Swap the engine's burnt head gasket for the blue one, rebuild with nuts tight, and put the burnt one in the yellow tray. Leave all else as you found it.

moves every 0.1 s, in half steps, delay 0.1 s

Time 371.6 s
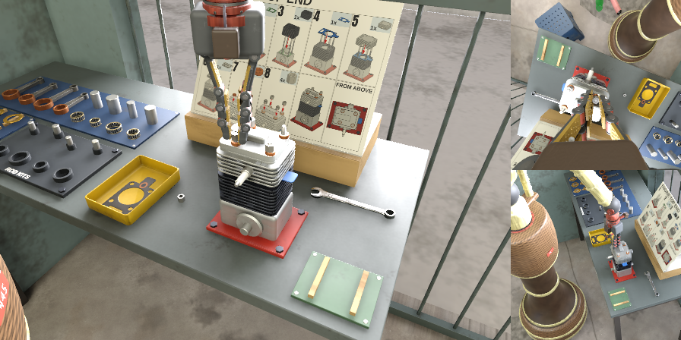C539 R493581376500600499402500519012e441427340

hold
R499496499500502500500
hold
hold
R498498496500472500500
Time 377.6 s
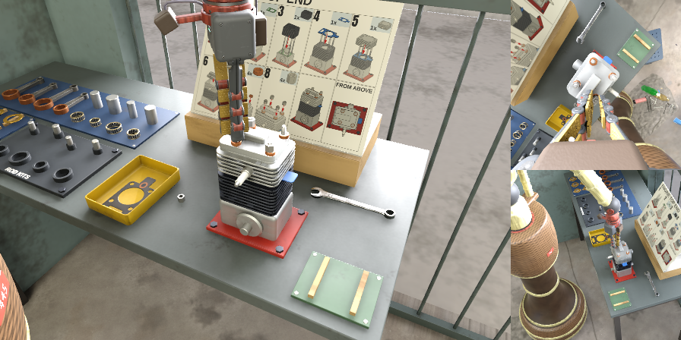C539 R493581376501600500510499400012e441427340

R496498499501628501500
R496498499501628501500
R496498499503626500500
R496498499503626500500
R497498500501626501500
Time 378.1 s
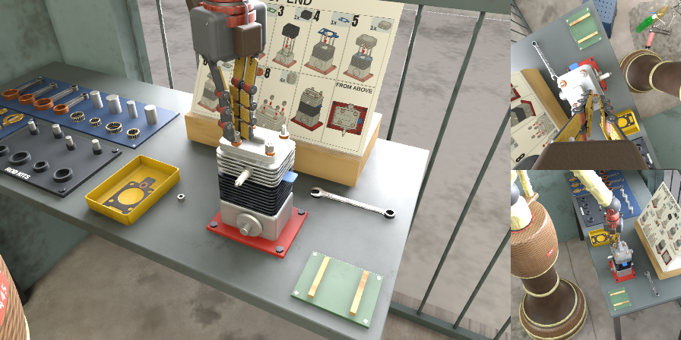C539 R493581376500600500416500446012e441427340

R497498500501626501500
R497498500501626499500
R497498500501600499510
R497498500500554500508
hold
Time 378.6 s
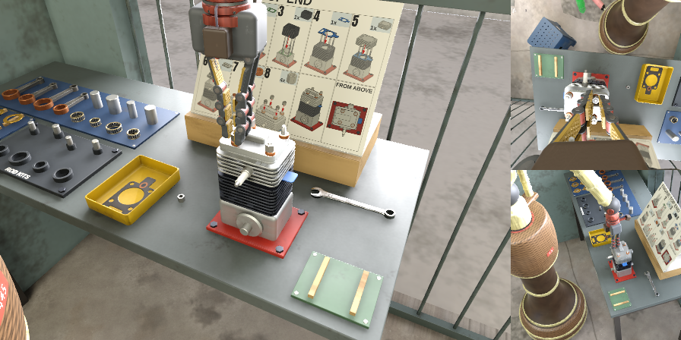C539 R493581376500600500408500539012e441427340

hold
R500496497503500500500
hold
R498496496501474499500
R497496497500426500500
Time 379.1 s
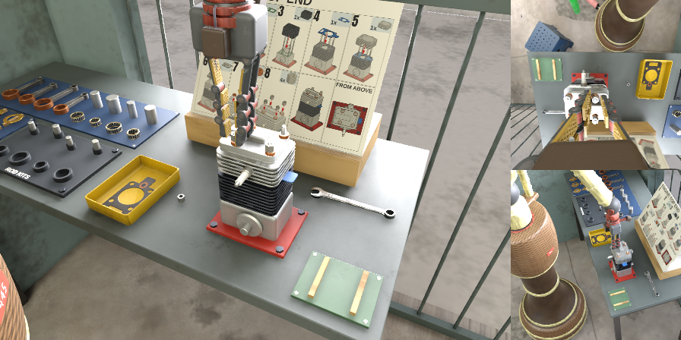C539 R493581376500600500409500541020e442427340

R499496499500390500500
R500496497500376500500
R500496497500374500500
R497496497500374500500
R499496499500374500500
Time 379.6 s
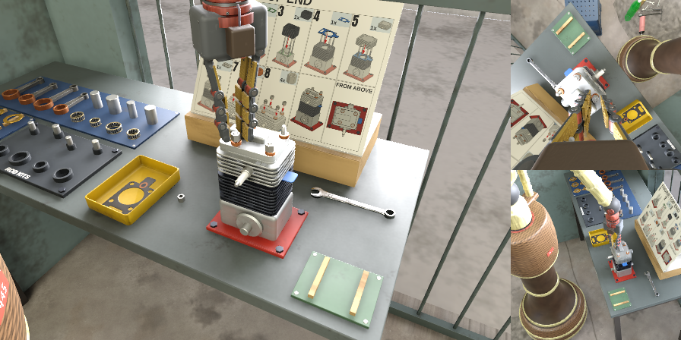C539 R493581376500600500420500440020e441427340

R497496497500372500500
R500496497500372500500
R500496497500374500500
R500496497500374500500
R497496497500374500500
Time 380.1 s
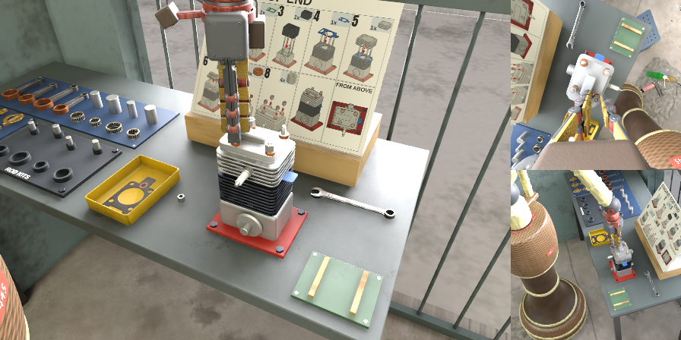C539 R493581376500600500505500400020e441427340

R497496497500374500500
R497496497500374500500
R500498497500374500500
R500498497500374500500
R500496497500374500500
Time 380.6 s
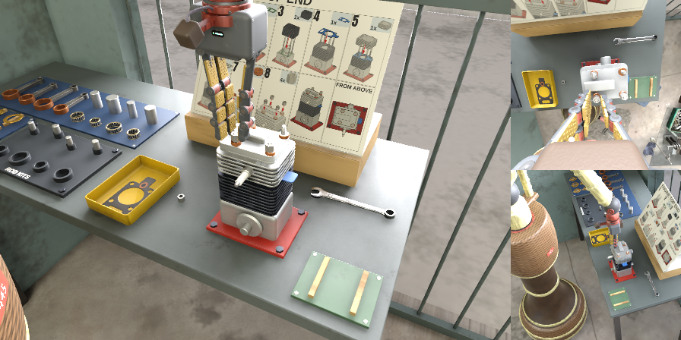C539 R493581376500600500591500458020e441427340

R497496497500374500500
R497496497501374499500
R497496497501374499500
R500496497500374500500
R500496497500372500500
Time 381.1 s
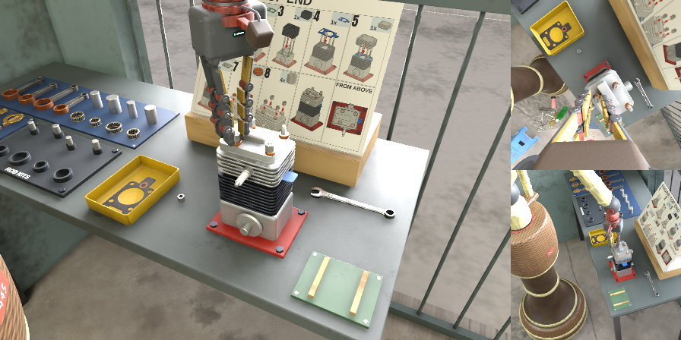C539 R493581376500600500579500561020e441427339

R500498497500372500500
R499496499500374500500
R497496497500400500500
R497496497501446499500
hold
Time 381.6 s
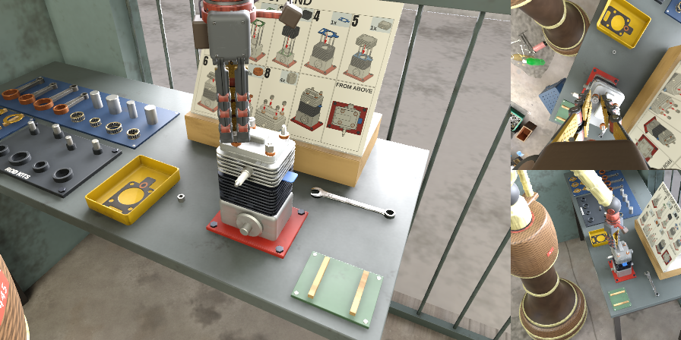C539 R493581376500600500493500600020e441427340

hold
hold
R500496497500500500488
hold
hold
hold
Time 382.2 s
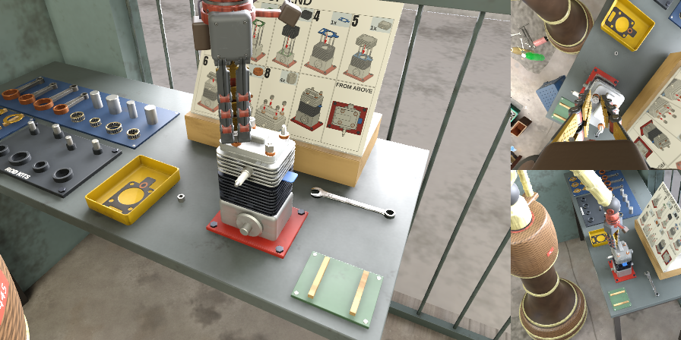C539 R493581376500600500490500600020e441427339

hold
hold
hold
hold
hold
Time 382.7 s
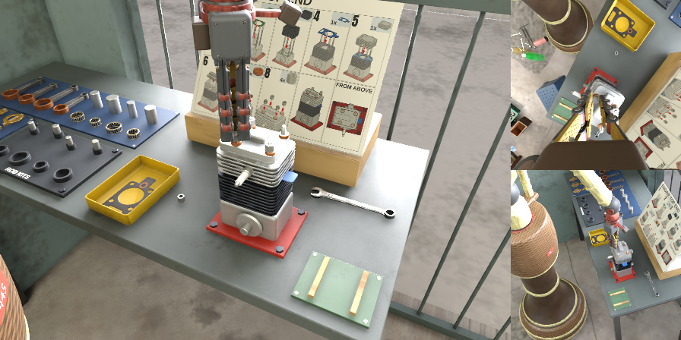C539 R493581376500600500490500600012e441427339

hold
R499496499500508500500
R499496499500548500500
R499496499500594500500
R499496499500620500500
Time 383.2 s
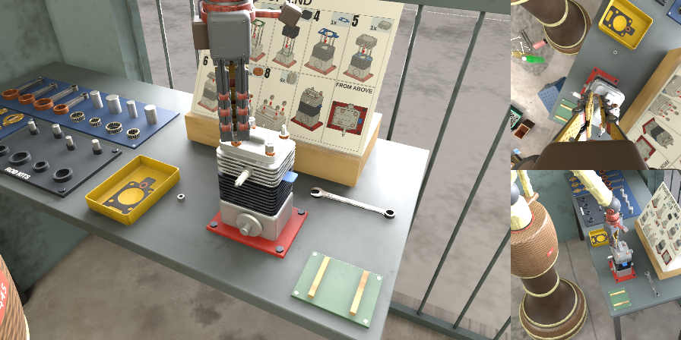C539 R493581376500600500511500599012e441427340

R497496497500626500500
R497496497500626500500
R497496497500626500500
R497496497500626500500
R497496497501626501500
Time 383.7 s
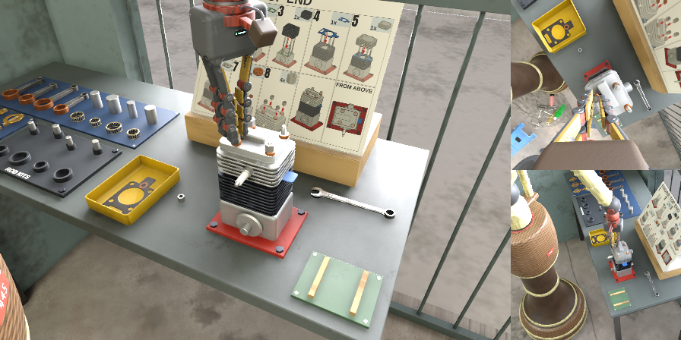C539 R493581376500600500588500547012e441427340

R497496497503626500500
R497496497500628500500
R497496497500628500500
R497496497500626500500
R496496499503626500500
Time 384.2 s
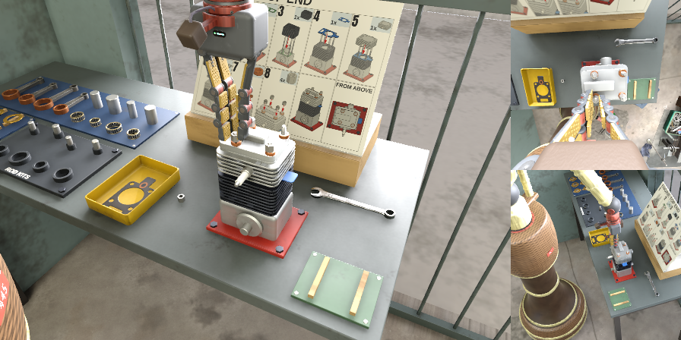C539 R493581376500600499582499443012e441427340

R496496499501626501500
R496498499501626501500
R496498499501626501500
R496498499501626499500
R496498499501626499500
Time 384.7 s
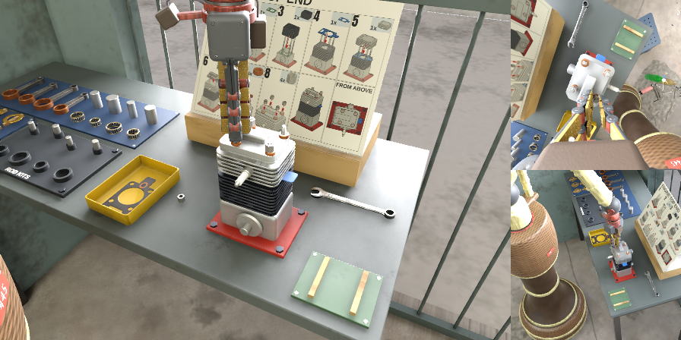C539 R493581376500600500488500401012e441427340

R496498499501626501500
R496498499501628501500
R496498499503628500500
R497498500501626499500
R497498500503626500500
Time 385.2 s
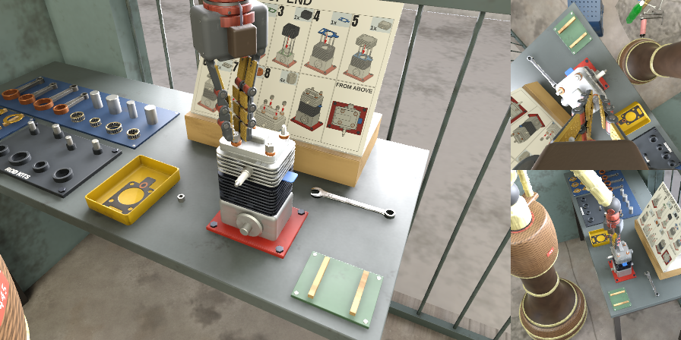C539 R493581376500600499406500465012e441427340

R497498500501618501510
R497498500500578500508
R497496500500534500500
hold
R498496496
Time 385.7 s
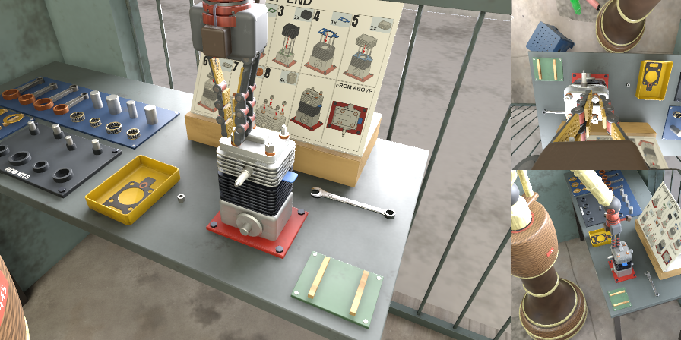C539 R493581377500600499409500542020e441427340

hold
R500498494501490499500
R500496497500450500500
R499496499500406500500
R499496499500380500500
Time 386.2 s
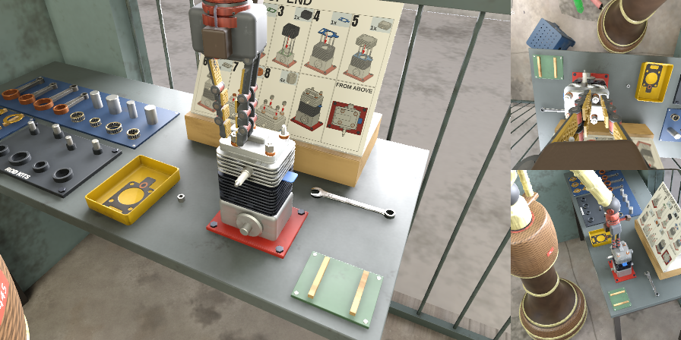C539 R493581376500600500405500531020e441427340

R497498497500374500500
R498496496500374500500
R498496496500374500500
R500496497500374500500
R499496499500374500500
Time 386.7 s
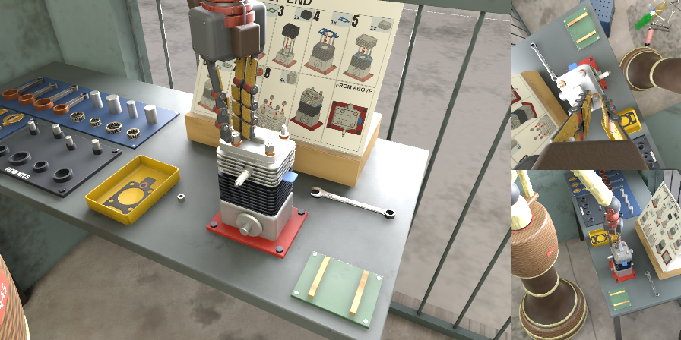C539 R493581376500600500427500432020e441427340

R499496499500374500500
R497496497500374500500
R498498496500374500500
R498498496500374500500
R500496497500374500500
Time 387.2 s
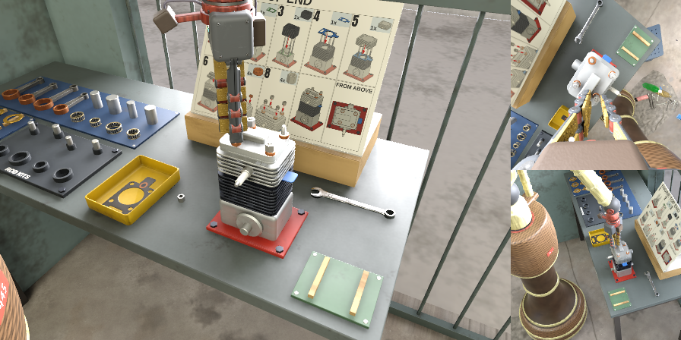C539 R493581376500600500527500404020e441427340

R499496499500374500500
R499496499500372500500
R497498497500372500500
R500496497500374500500
R498496496500374500500
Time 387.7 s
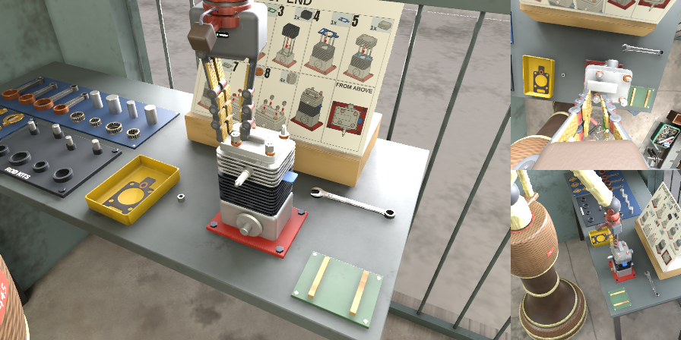C539 R493581376500600500598500480020e441427340

R500496497500374500500
R497496497501374499500
R499496499501374499500
R497496497500374500500
R499496499499374499500
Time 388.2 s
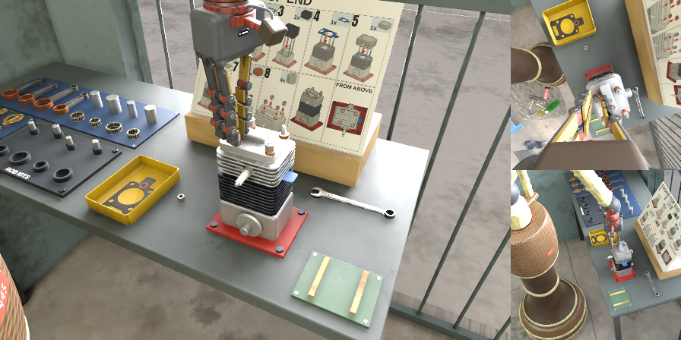C539 R493581376500600500555500584020e441427340

R500496497500382500500
R498496496500422500500
R498498496500466500500
hold
hold
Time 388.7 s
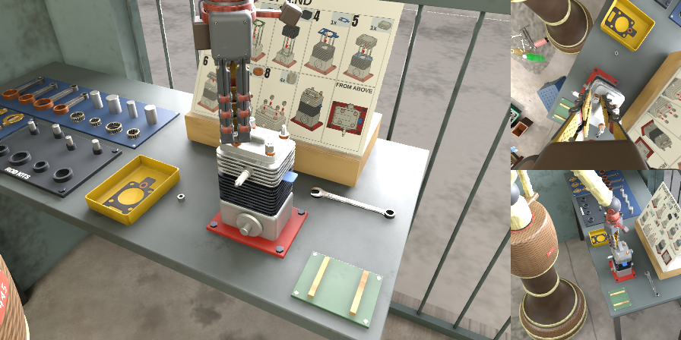C539 R493581376500600499490501600020e441427340

hold
R499496499501502499480
hold
R498496496500500500500
R498496496
hold
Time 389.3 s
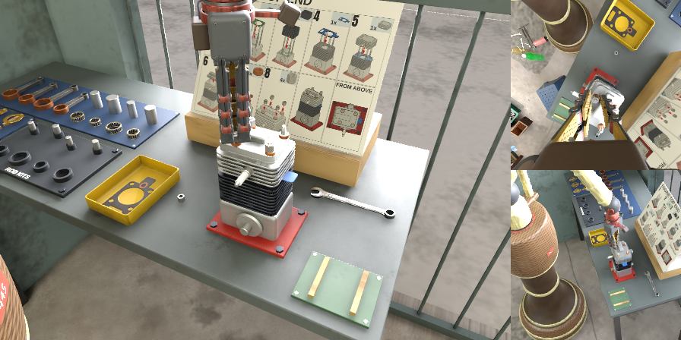C539 R493581376500600500491500600020e441427340

hold
hold
hold
hold
hold
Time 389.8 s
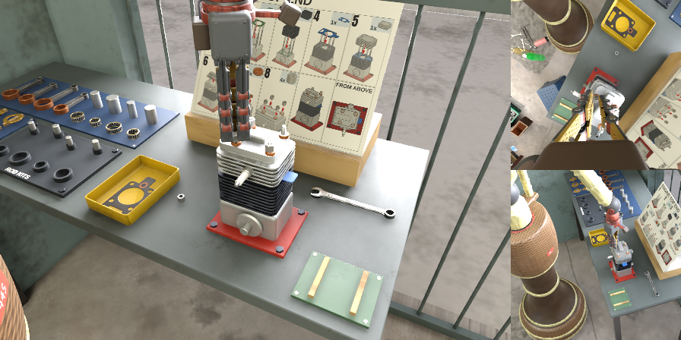C539 R493581376500600500491501600012e441427340

hold
hold
R499496499500524500500
R499496499500568500500
R499496499501602499500
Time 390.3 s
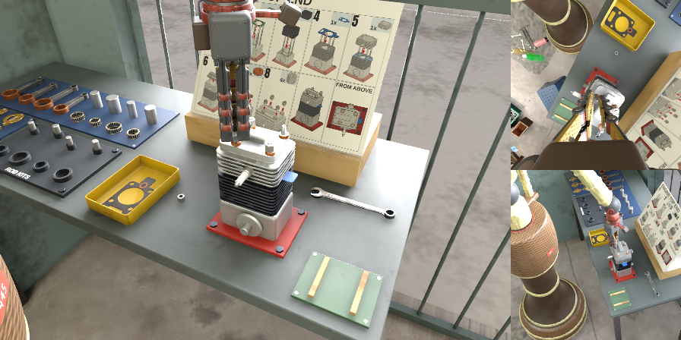C539 R493581376500600500495500600011e441427340

R497496497501616499500
R497496497500616500500
R497496497501618501500
R497496497501618501500
R497496497501618501500
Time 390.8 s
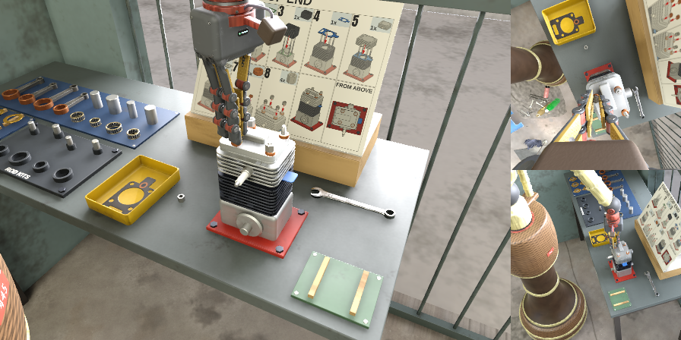C539 R493581376500600499578500562011e441427340

R497496497500616500500
R497496497500618500500
R497496497500618500500
R497496497503618500500
R496496496501618499500
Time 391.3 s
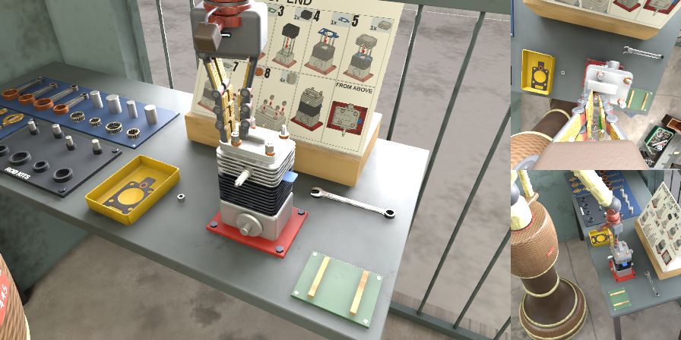C539 R493581376500600499594500466011e441427340

R496496499500618500500
R496496499501616501500
R496498499501616501500
R496498499501618501500
R496498499501618501500
